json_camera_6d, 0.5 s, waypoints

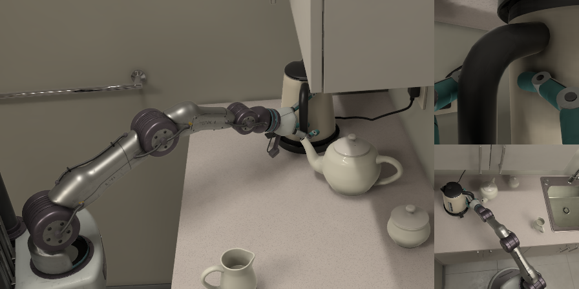R 246 -56 1545, 82 3 57, -34 -78 53, 80, tips 0 -30 123, 15 9 123, -81 47 108. Camera 913, -9 -84 -54
{"arm": {"position": [0.246, -0.056, 1.545], "rotation": [-0.456, 0.630, 0.629, -0.335, -0.776, 0.534], "gripper": 0.080, "thumb": [0.000, -0.030, 0.123], "index": [0.015, 0.009, 0.123], "middle": [-0.081, 0.047, 0.108]}}

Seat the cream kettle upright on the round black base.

{"arm": {"position": [0.245, -0.055, 1.551], "rotation": [-0.450, 0.637, 0.626, -0.347, -0.771, 0.534], "gripper": 0.084, "thumb": [0.000, -0.047, 0.123], "index": [0.007, 0.004, 0.124], "middle": [-0.079, 0.046, 0.110]}}
